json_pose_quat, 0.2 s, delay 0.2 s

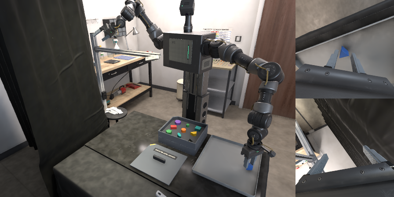R 528 -471 657, 60 -62 -50, 80 44 41, 110. L 318 662 43, 0 0 -100, 95 -32 0, 39. Base. Camera 1201 874 815, -58 -69 -43, -75 66 -4
{"right": {"position": [0.528, -0.471, 0.657], "rotation": [0.494, 0.522, 0.691, -0.078], "gripper": 0.110}, "left": {"position": [0.318, 0.662, 0.043], "rotation": [0.000, 0.812, 0.584, 0.000], "gripper": 0.039}, "base": [0.000, 0.000, 0.000]}

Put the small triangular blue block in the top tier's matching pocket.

{"left": {"position": [0.318, 0.662, 0.037], "rotation": [0.000, 0.812, 0.584, 0.001]}}
